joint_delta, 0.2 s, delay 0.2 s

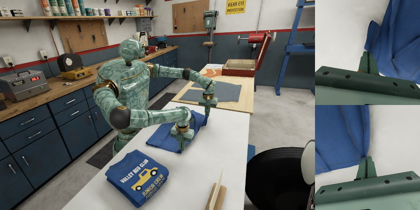R joints 104 37 -104 94 -117 91 -60, 552 -189 32, -2 0 -100, 100 -1 -2, 3. L joints 93 26 -81 78 116 -112 -2, 606 145 66, 1 -1 -100, -100 0 -1, 3. Torso joints 238. Base. Camera 790 -806 631, -46 77 -45, 88 47 -8

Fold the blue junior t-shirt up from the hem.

R509518502544482495531497 L531533490577547476560497 B500500500
